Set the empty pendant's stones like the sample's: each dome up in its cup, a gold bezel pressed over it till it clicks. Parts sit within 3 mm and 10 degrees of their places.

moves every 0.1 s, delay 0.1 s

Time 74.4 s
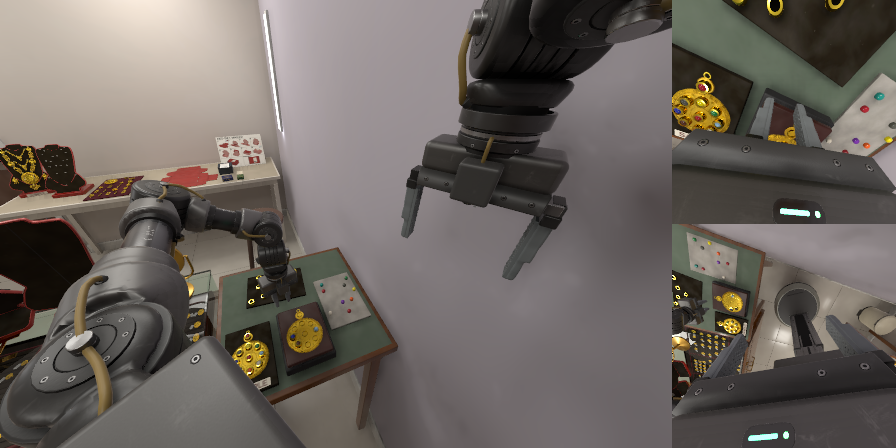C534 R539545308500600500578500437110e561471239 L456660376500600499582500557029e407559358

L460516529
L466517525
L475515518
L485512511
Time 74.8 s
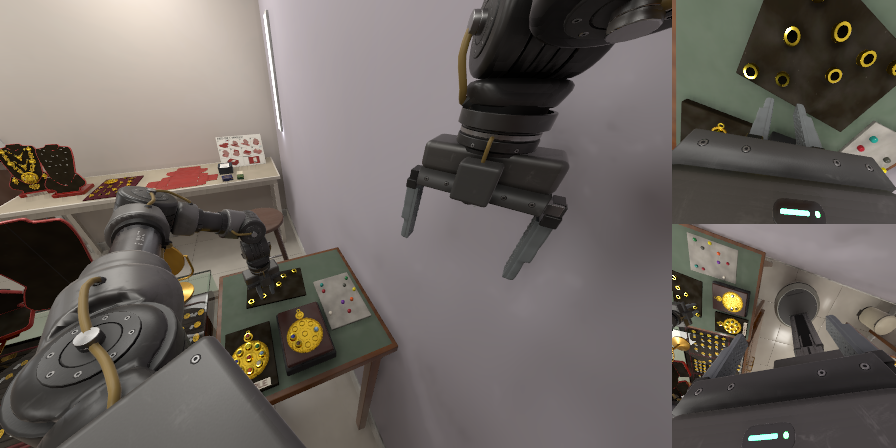C534 R539545308500600500578500437110e561471239 L439667388500600499582500557029e402561355

L494507505
hold
hold
hold
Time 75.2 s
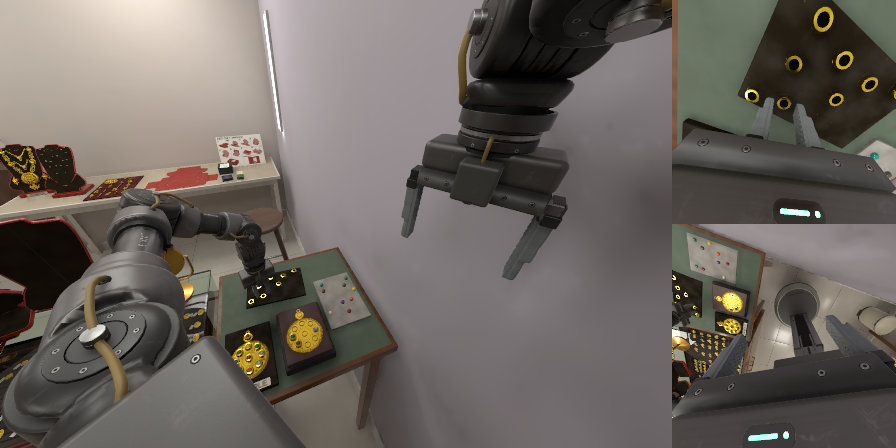C534 R539545308500600500578500437110e561471239 L435670391500600500582500557029e402562355

hold
L500505500
L500511500
L500511499
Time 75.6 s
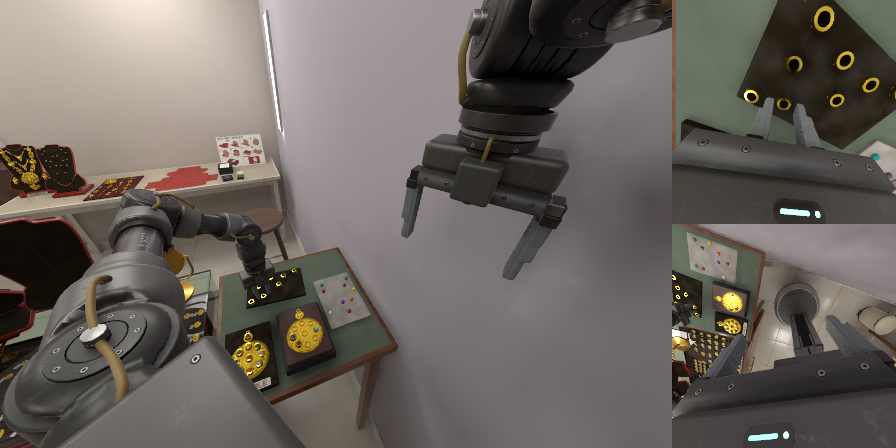C534 R539545308500600500578500437110e561471239 L435671391500600500582500557029e403563356

L500506500
hold
hold
L500500499500500500471
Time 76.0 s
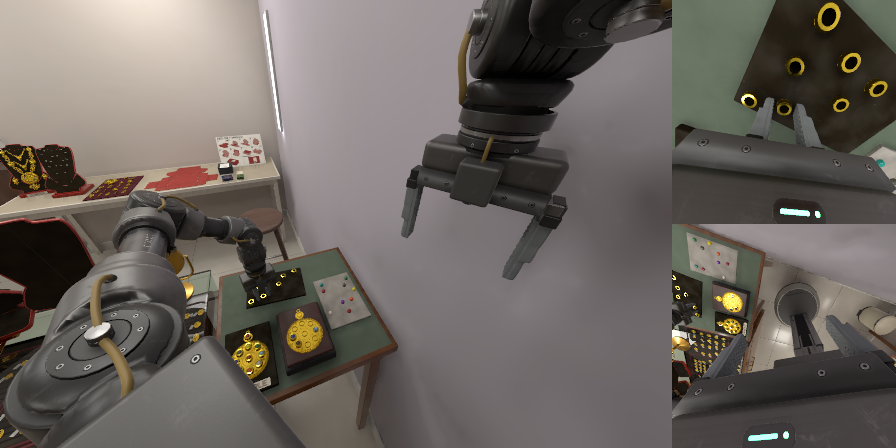C534 R539545308500600500578500437110e561471239 L435674391500600500582500557029e404564356

hold
hold
hold
L501498500
L501492500
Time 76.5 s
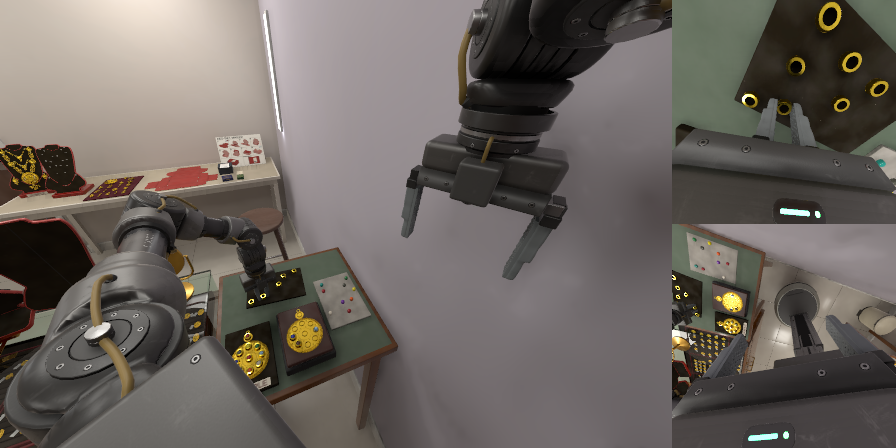C534 R539545308500600500578500437110e561471239 L435674391500600500582500557020e404564356

L502484499
L509479493
L520476485e496489498
L531476477e500489501
